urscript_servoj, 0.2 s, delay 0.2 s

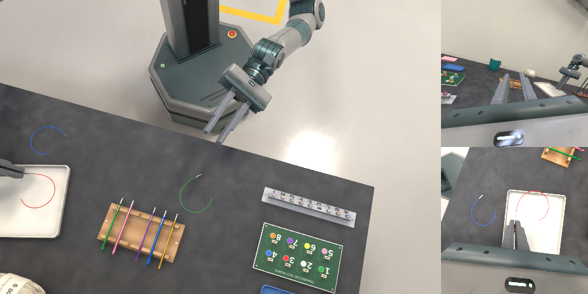R joints 87 83 -86 59 107 -92 -82, 478 -759 921, 11 29 -95, 86 -51 -5, 4. L joints 42 -1 -50 96 -149 31 -148, 659 -284 1014, 50 -87 0, -77 -44 46, 28. Torso joints 653. Camera 947 -423 1775, -31 17 -94, 48 88 0
servoj([1.5184, 1.4542, -1.4969, 1.0322, 1.8642, -1.5976, -1.4380]) # right
rq_move(247) # right
servoj([0.7400, -0.0243, -0.8796, 1.6713, -2.6056, 0.5408, -2.5809]) # left
rq_move(198) # left
set_torso([0.653])

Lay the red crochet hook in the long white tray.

servoj([1.4891, 1.4607, -1.5029, 1.0192, 1.8806, -1.5713, -1.5059]) # right
rq_move(254) # right
